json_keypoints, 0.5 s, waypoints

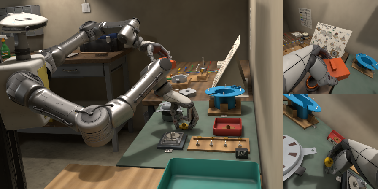R 680 -304 20, 0 0 -100, 93 -37 0, 33, tips 14 26 135, 26 74 136, 7 75 136, -11 43 71. L 689 147 194, 30 -60 -74, -89 -45 0, 67, tips 12 -9 134, 25 -92 135, 7 -93 135, -11 -93 131. Camera 399 -1540 496, 10 96 -26, 99 -12 -8
{"right": {"points": [679.3, -304.2, 140.2, 655.1, -294.5, 20.2, 704.0, -313.9, 20.3], "thumb": [14.4, 25.7, 134.8], "index": [25.9, 74.3, 136.2], "middle": [6.8, 74.7, 135.5], "ring": [-10.7, 43.3, 71.1]}, "left": {"points": [653.0, 218.7, 282.8, 650.5, 127.3, 193.7, 728.3, 166.9, 193.7], "thumb": [11.8, -9.0, 134.1], "index": [25.3, -92.2, 135.3], "middle": [7.0, -92.9, 135.5], "ring": [-10.8, -93.1, 131.4]}}

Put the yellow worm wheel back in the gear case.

{"right": {"points": [678.4, -305.4, 152.1, 661.7, -298.6, 32.0, 695.6, -312.1, 32.1], "thumb": [15.3, 35.7, 132.3], "index": [25.0, 69.0, 135.2], "middle": [6.8, 71.5, 134.6], "ring": [-10.6, 43.3, 68.1]}, "left": {"points": [653.0, 218.6, 283.0, 656.9, 130.5, 193.8, 721.9, 163.5, 193.8], "thumb": [15.8, -61.0, 119.1], "index": [22.9, -61.2, 129.4], "middle": [6.5, -77.5, 132.9], "ring": [-10.2, -86.1, 130.5]}}
